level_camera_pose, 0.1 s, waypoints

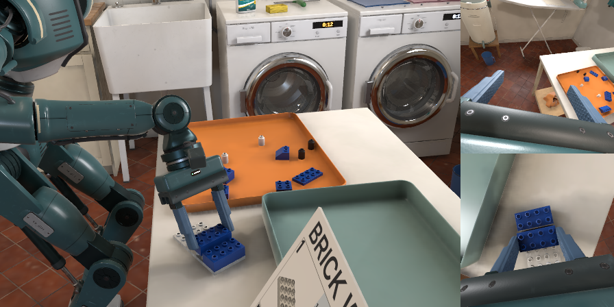R -56 473 631, 28 89 -37, -80 0 -61, 62. L -98 131 1437, 83 50 -26, -32 4 -95, 110. Base. Camera 510, -2 46 89, 100 5 0
R486618408528589463420500439062 L476533609583550474468504405110 B500500500

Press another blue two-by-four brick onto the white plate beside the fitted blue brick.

R486619407528589463420500439052
